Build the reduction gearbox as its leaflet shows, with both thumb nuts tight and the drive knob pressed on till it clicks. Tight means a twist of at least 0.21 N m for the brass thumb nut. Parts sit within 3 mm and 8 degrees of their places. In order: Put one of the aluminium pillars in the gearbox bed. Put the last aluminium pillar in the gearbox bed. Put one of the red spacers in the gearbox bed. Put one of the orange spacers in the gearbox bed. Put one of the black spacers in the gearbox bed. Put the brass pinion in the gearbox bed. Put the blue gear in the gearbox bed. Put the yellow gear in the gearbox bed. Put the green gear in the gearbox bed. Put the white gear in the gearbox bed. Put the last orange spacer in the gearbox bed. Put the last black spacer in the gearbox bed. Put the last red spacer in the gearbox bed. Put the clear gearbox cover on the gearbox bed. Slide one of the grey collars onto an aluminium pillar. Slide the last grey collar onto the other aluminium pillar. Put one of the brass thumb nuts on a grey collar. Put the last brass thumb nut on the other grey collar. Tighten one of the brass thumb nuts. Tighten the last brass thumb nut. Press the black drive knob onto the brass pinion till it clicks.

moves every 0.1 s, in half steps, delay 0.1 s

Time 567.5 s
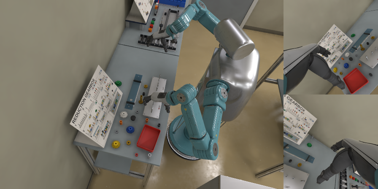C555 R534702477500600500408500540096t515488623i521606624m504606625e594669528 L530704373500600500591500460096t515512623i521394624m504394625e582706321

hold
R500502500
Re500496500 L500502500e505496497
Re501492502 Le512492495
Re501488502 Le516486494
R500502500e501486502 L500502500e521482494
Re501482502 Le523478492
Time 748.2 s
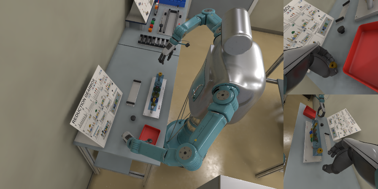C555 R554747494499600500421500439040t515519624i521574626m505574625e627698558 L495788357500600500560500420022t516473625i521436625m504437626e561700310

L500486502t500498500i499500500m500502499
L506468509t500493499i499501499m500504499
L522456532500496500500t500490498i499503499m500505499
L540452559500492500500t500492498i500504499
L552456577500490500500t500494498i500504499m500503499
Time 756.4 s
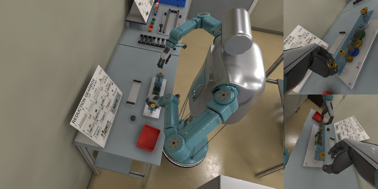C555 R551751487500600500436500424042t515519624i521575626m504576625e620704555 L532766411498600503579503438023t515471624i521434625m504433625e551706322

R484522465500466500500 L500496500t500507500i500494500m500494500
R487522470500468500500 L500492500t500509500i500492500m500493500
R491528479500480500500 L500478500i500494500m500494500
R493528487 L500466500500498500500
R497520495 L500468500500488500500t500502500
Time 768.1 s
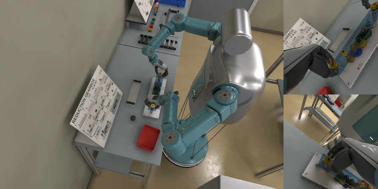C555 R547765479500600500597500477031t515524624i521569625m504569625e569692526 L532766411501600500591499458031t515476625i521430625m504430625e546705328

R498500500502410500500 L500500502498408500500
R500500500502452500500 L502502500496450501500
hold
L500500500
hold
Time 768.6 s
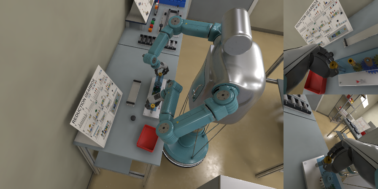C555 R547765479501600500592499538031t515524624i521569625m504569625e564690517 L532766411500600500598500520031t515476625i521430625m504430625e543716344

Rt500504500i500495500m500495500 Lt500493500i500505500m500505500
L500500500500502500500
R500500500500502502500i500495500m500495500 Li500505500m500505500
Rt500503500i500499500m500495500 L500500500500502500500t500499499i500506500m500505500
R498500500500508500500t500499500m500495500 L500500500500506500500i500501500m500505500
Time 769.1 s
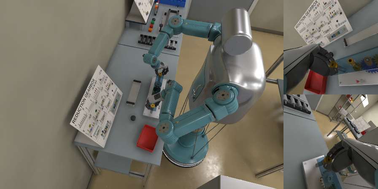C555 R547765479500600500593500537023t515527624i521566626m504565625e564690517 L532766411500600500598500519023t516472625i521434626m504435625e543716344

R498500500500518500500i500498500m501500500 L500500500500518500500m500505500
R500502500500540500500t500503499i499495499m501499499e507500515 L500500500500540500500m500506500e500470463
R500502500500574500500t500508498i499492498m501498498 L500502502502574500500t500495499i500506499m501501499
R500500500500600500500t501510498i499492498m500496499 L500502500502600498500t500491498i500509498m501501499
R502500500498610500500t502510498i500491498m500496499e541508565 L502500500500610498500e524432413
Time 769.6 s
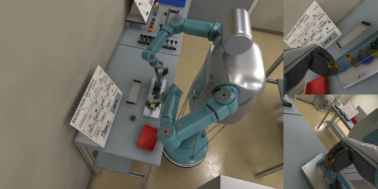C555 R547765479500600501600500498021t514528624i521565626m504563625e566691521 L531766411500600500598500479021t516473624i521435626m504439626e543710336

R500500500498610500500t502511498 L504500499500610500500t500490498m500502499
R500500500500604500500i499492497 L504502499502606498500t500490498i499509498m500503499
R502500500500596500500e555498564 L504502499502598498500t500488497i499510497m500504498e499436478
R502500500500580500500 L502500500502580498500i499511497
R502500500498564500500 L502500500502564498500t501489497m501505498
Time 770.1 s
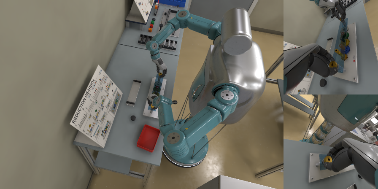C555 R547765479500600501557500418020t515529624i521564625m504562625e579692538 L532766411500600499540499408019t515471624i522435626m504438625e547693321

R502500498498556500500t502510498i500492498 L502500500502558498500e473438526
R502500498500556500500t502507498i500494499m500499499 L502500498500556498500
R502500498500556500500 L500500498498554500500e484486522
R502500500498554500500 L500500498498554500500e497526505
R502500500500552500500e527482521 L502500498500554500500e499546506
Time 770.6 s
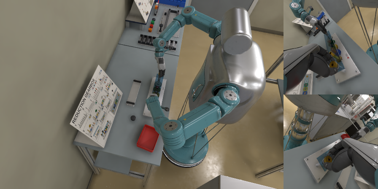C555 R547765479500600500508500400020t515528624i521564626m504563625e589690546 L531766411500600500490500401019t515471624i522435626m504438625e541682327

R500500500500554500500e518470515 L502500498500556500500
R500500500500554500500t503509498m500498499 L502500498500556500500
R500500500500554500500t503510498i499493498 L502500498500556500500
R502500500500554500500e505474503 L502500498500554498500
R503500497500554500500t502511497i499492497m500497499 L502500498498556500500
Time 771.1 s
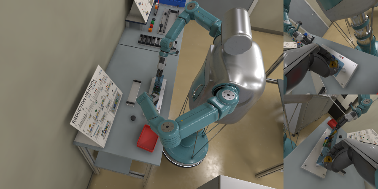C555 R547766479500600501460501408020t515528624i521564626m504563625e594684551 L532766411500600501443500418019t515471624i522435626m504438625e540690331

R503502497500558498500 L502500498498560500500t502488497m500505498
R502502498500566500500 L502500498498566500500
R500500498500570500500t504511498i500492498 L502500498500568500500e478502558
R500500498500584500500 L502500498500582500500
R500500498500600500500 L500500498500598500500t502490497i499509497m500504498
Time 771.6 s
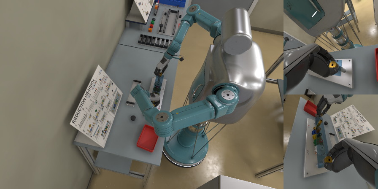C555 R547766479501600500417501444020t514528624i521564625m504563625e600690553 L532766411501600501407501462019t515471624i522436626m504439625e534692343

R500500498500610502500e463568463 L500500498498608500500t503489497i499510497e481496588
R500500498500614502500 L500500498498610502500i499509497e483482590
R500500498502614502500 L500500498500612502500t502491498i499507498m501502499e489476580
R500500498502610500500 L500500498500608500500t501491498
R502500498502576500500 L500500498500574500500i500508498
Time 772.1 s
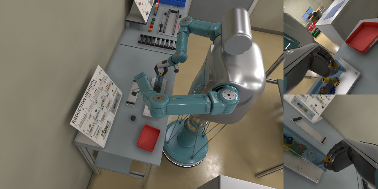C555 R547765479500600499408500539020t514529624i521564625m504563625e590707542 L532766411500600500418500557020t517472624i521436626m504439625e530690365

R502500498502534500500 L498500498500530500500
Lt501489497
Lt501488497i499509497m500503499
Rt504509498i499492498m500497500 Lt501489498i499508498
Rt502504499i500497499m500499500 Lt500496499i500503499m500501499
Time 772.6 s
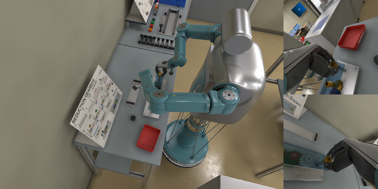C555 R547765479499600499420500560020t514529624i521564626m504563625e586713535 L532766411501600500433501575019t516472624i521436626m504439625e530689370

R502500498502498498500t500499500i500501500m500500499 L500500498t500501500i500499500m500499500
R502500498502488498500m500501499 L500500498500488500500t500501500i500499500
R502500498502476498500t500498500i500501500m500502500 L500500498500474500500t500502500i500498500m500498500
R500502500500446500500t500497500i500502500m500502500e524466542 L500500498500444500500t501502500i500498500m500497500e503502475
R500502500500412500500t500496500i500504500m500504500 L500500500500412502500t501504500i500495500m500494500
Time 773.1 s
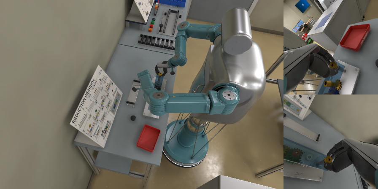C555 R547765479500600500413500549024t514527624i521567626m504566625e586712536 L532766411501600500424501565024t515474625i522434626m504437625e530690369

R502500500500394498500m500504500 L500500500500392502500t500504500m500494500
R502500502500390498500e561434562 L502500500500388500500t500502500e511506420
R502500502500392498500t501499500 L500500500500392498500t499499500i500500499
R500500502498396498500i500500499 L500500500502396500500
R498500502498410500500e503438514 L500500500502412500500e521496421
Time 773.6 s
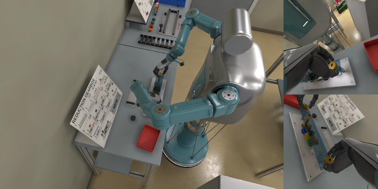C555 R548766478501600501409501458031t514524624i521571626m504570625e599697551 L532766411500600499403500476032t516477625i522430625m504431625e532691352

R497498503498430500500i500499500 L500500500502432500500
R498498502498444498500e469440490 L500500502502444500500
R500498500498448498500 L500500500502448500500
R498498502500450500500m501500500 L500498500500450500500
R497500503502452500500e476482485 L502498500500452500500e516486464
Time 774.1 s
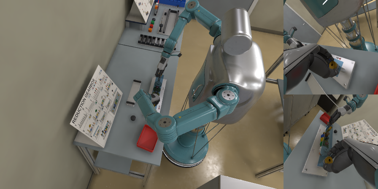C555 R548766479500600500449500414031t515524624i521570626m504570625e595681551 L532766411500600500433500425031t515476625i522430625m504431625e537690336

R498500500500452500500e495524497 L502500500502452500500
R502500500498452500500e502546500 L500500500500452500500
R502500500500452500500 L500500500500452500500e510476479
R500500500500448500500 L500500500500450500500
R500500498500446500500 L500500500500446500500
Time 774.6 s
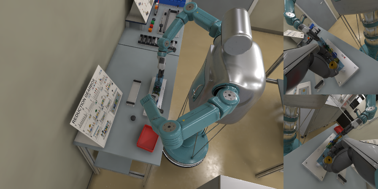C555 R547765479500600500490500400031t515524624i521569626m504570625e592685549 L532766411500600499472500404031t515476625i522430625m504431625e540686328

R500500500500444500500 L500500500500446500500
R500500502500444500500 L502500500500446500500e513504483
R500500502500442500500 L502500502500442500500
R498500500500438500500 L500500500500436500500
R498500498500434500500 L498500500500432500500
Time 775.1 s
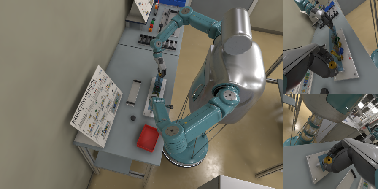C555 R547765479500600500541500409031t515524624i521569626m504570625e584689543 L532766411501600499522499402031t515476625i522430625m504431625e543685324

R498502500502424500500e450502450 L498500500500424500500
R498500500502408500500 L496500501500406502500
R498500500500396500500e443496429 L496500501500392502500e490566539
R500500500500390500500 L498498500500388502500
R498500500502388502500e456486430 L498498502498388502500
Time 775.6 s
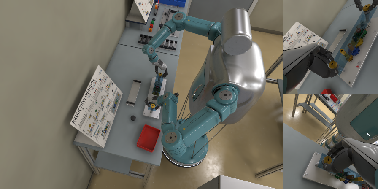C555 R547765479500600499594499467031t515524624i521569626m504570625e571690529 L532766411501600500586499450031t515476625i522430625m504431625e546700325

R498502500502388502500e461478435 L500500502498388502500
R498500500502410500500 L500502502498410502500
R500500500502452500500 L502502500498452500500
hold
hold
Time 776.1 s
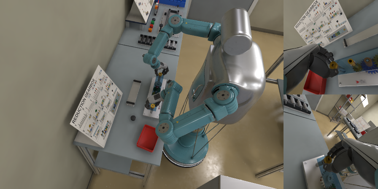C555 R547765479500600500593500538031t515524624i521569626m504570625e563687516 L531766411500600501598500519031t515476625i522430625m504431625e542715343

hold
hold
Rt500502500i500496500m500498500 Lt500497500m501502501
Rt500505500i500494500m500495500 Lt500494500i500503501m501505501
R500500500500502500500i500494500 L500500500500502500500m500505500
R500500500500504500500t500504500i500498499m500495500 L500500500500504500500t500495499i500504500m500506499
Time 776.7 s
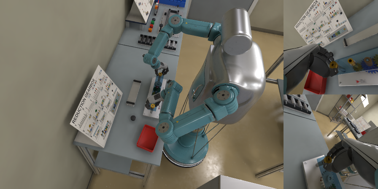C555 R547765479500600500593500538025t515526624i521566626m505567625e563687516 L532766411500600500598500519026t515473625i522431625m504433626e542715344

R498500500500514500500t500501500m500495500 L500500500500514500500t500500499i500506500m500506500e498486490
R498500500500528500500t500499500m500495500 L498500500500528500500t500501500i500506500m500505500
R500500500498562500500t501502499i500496499m500500499e515504529 L498500500500560500500t500497499i499502499m500500499
R500500500498592500500t501507499i499494499m500499499 L500502500500592498500t500490498i499503498m500500499
R500500500500608500500t501511497i499492498m500498498 L502502500500608498500t501485497i499505498m500500499e523434411
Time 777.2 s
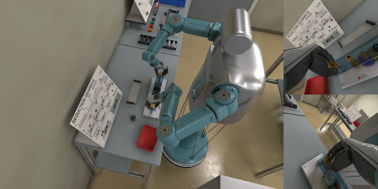C555 R547766479500600500600500505022t515527624i521565625m504564625e565688519 L531766411500600500599500486021t515473624i521435626m504438625e542710338

R502500500500610500500t501508498i499494499e546504570 L502500500502612500500t501486497i500507498m500502499
R502500500500608500500t502508498i500493499 L502500500502610500500i500508498m500503499
R502500500500604500500t502509498e556498569 L502500500502606498500t500488497
R502500500498588500500t502510498i500493498 L502500500502586498500i500509498
R502500500498566500500t502512497 L500500500502566500500t501489497e482442510
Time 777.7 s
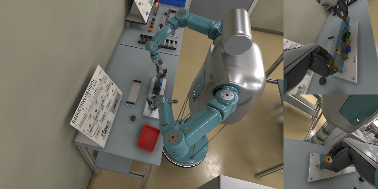C555 R547766479500600501561501421020t514528624i522564626m504563624e577689536 L532766411501600499544499410019t515470624i521434625m504437625e547693321

R502500500500554500500i499493498 L502500500502556500500
R502500500500552500500i499493498 L502500500502554500500e470438540
R502500500498552500500e530488526 L500500500500550500500e477458534
R502500498498550500500 L500500500498548500500e489500517
R502500498500548500500 L500500500500550500500e500534500
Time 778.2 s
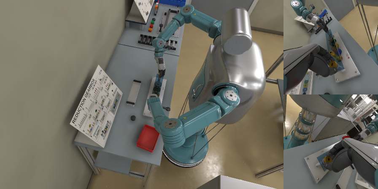C555 R547766479500600500514500401020t513528624i521563625m504563624e587687545 L531766411500600500496500400019t515470624i522435626m504437625e541679327

R502500498500548500500 L502500500500552500500e502546500
R502500498500548500500 L502500500500550500500
R502500498500548500500e505462505 L502500500500550500500
R502502500500548500500 L502500500502550500500
R502502500500548500500t504513497e505474503 L502500500500550498500
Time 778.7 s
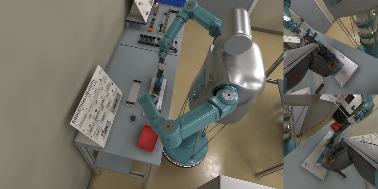C555 R547766479500600500470500405020t513528624i521563625m504563624e591681549 L532766411500600500453500412019t515470624i522435626m504437625e540688330

R503500497500548500500e519506512 L502500500500550500500
R503502497500554500500 L502500500500554500500
R503502497502562500500 L502500498500562500500
R502502498502570500500 L502500498500568500500e478502556
R502502498502580500500 L502500498498578502500
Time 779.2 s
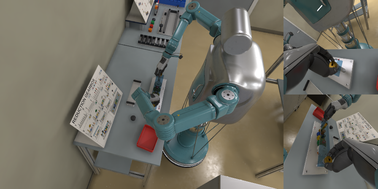C555 R547766479501600500428501431020t512528624i521563625m504563625e597685552 L531766411501600501416501446019t514470624i522435626m504438625e536691340

R502502498500596502500t506512497m500498500 L502500498498594502500
R500502498500608502500e470566468 L502500498498606500500e481498590
R500500498500612502500 L502500498498612500500
R499500496502612502500 L500500498500612500500t503487497e490484582
R499500496502612502500 L500500498500612502500e492476576
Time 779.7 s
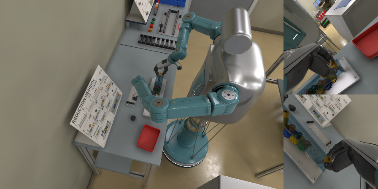C555 R547766479501600499401501514020t514529624i521564625m504563625e594702547 L532766411501600500406501533019t514471624i522436625m504438625e531691360

R499500496502588502500i499491497 L500500498498588502500
R501500496502546500500 L499500496498544502500
Lt501489497i499506498
Lt501488497i499507498
Lt501487497
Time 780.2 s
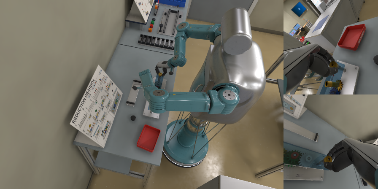C555 R547766479500600499420500560020t514529624i520565625m504564625e585712535 L532766411501600500433500574019t515471625i521436625m504438625e530688371

R500500498502498500500t502505499i500495499m500499500 Lt501493498i500504499m500501499
Rt500499500i500499500m500499500 Lt501500500i501500500m500501500
R499500496502492500500i500501500m500501500 L500500498500492500500t500501500i500499500m500499500
R500500498502482500500t500498500i500502500m500502500 L498500498500480500500t500501500i500498500m500498500
R500500498500456500500t500498500i500502500m500503500e515470531 L498500498500454500500t500501500i500497500m500497500
R500500498500420500500t500497500i500502500m500503500 L500500498500422500500t500502500i500497500m500496500e502506454
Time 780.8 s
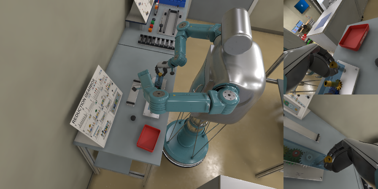C555 R547766479500600500414500552024t514527624i521567626m504566626e586712536 L532766411501600500426500567023t515474625i521434625m504437625e530688370

R500500500500398498500i500503500m500503500 L500500498498398500500t501504500i500496500m500494500
R502500502500390500500i500502500 L500500500498390500500i500498500e509506422
R502500502500388500500t501499500m500502500 L502500500500390500500t500501500
R500500502500390500500e530432534 L500500500500392500500e521498409
R498498502498404500500 L500500500502404500500
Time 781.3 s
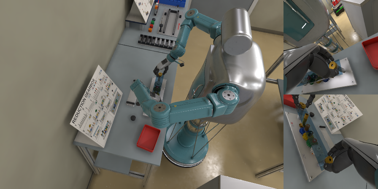C555 R548766478501600501407501462030t514525624i521570626m504569626e598697550 L532766411500600499402500481032t515477625i521430626m504431625e531690353

R497498503498428500500 L500500500502426500500
R497500503498444500500t500499501 L500500500502444500500e516492453
R498500500500450498500 L498500500500452502500
R498500502500452500500 L500498500500454502500
R497500503500454500500e474470485 L502500500502454500500
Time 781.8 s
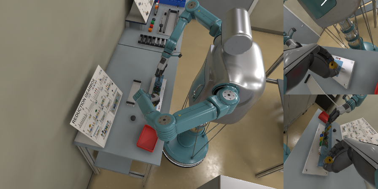C555 R548766479501600500446500416031t515524625i521570626m504570626e595682551 L532766411500600499430500428031t515477625i521430626m504431625e536689338

R497500503502454500500e493516495 L500500500502452500500
R502500500500452500500 L500500500500452500500
R502500500500452500500e502546500 L500500500500454500500
R500500500500452500500 L500500500500454500500e508474482
R500500500500450498500 L500500500500452500500
